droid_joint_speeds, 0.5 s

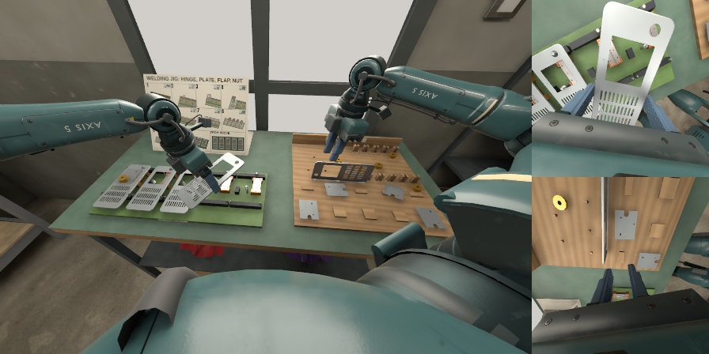R joints 93 81 -87 110 -82 92 131, 393 -380 160, 2 12 -99, -98 21 1, 27. L joints 102 13 -107 84 -72 67 -2, 479 -28 122, 0 -19 -98, -93 -36 7, 85. Torso joints 373. Base. Head -25 46. Camera 102 -34 483, 63 -30 -72, -43 -91 0

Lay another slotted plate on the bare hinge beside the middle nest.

[-0.11, 0.06, -0.07, -0.13, -0.24, -0.06, 0.31, 0.75, -0.04, -0.41, -0.29, -0.47, 0.08, 0.09, 1.09, 0.32, 0.000, 0.000, 0.000, 0.000, 0.00, 0.00]
